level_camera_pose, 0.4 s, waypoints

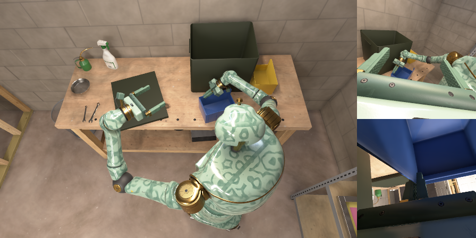R 104 1210 838, -72 65 -22, 28 -1 -96, 3. L -151 751 530, 80 7 60, 61 -8 -79, 110. Camera 1327, -6 87 48, 100 6 0
R526803460428565478528499404003 L462688382580507560561492421110

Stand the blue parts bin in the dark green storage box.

R565802457425565488516500401000
